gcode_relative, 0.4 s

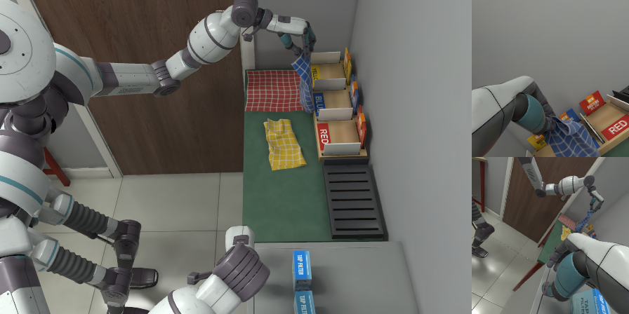R 613 -240 191, 1 0 -100, 0 100 0, 36, tips 21 30 153, 30 86 154, 6 86 155. L 820 471 274, 43 -3 -90, -90 8 -43, 0, tips 17 -45 154, 26 -61 154, 6 -60 154. Base. Camera 689 -648 1125, -8 62 -78, 100 3 -8

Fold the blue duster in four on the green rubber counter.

T1 G91 G1 X0.0 Y0.0 Z0.0 A0.0 B0.0 C0.0 S36.1
T2 G91 G1 X18.6 Y-0.3 Z-9.2 A0.4 B0.4 C0.0 S0.0
